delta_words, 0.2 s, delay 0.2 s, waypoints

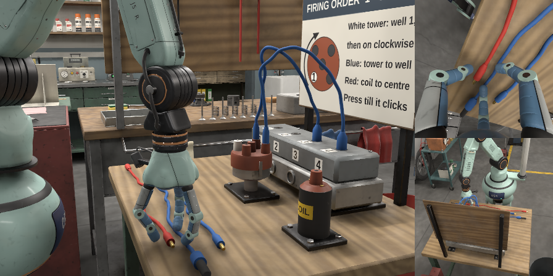R -63 306 655, 0 100 0, 95 0 32, 47, tips 0 -31 147, 28 16 147, -29 15 147. Base. Camera 326, 0 21 98, 100 1 0

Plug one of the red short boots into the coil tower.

R left 2 down 11 away 1 ccw 1 close 25t500514499i495497499m505498500 B500500500
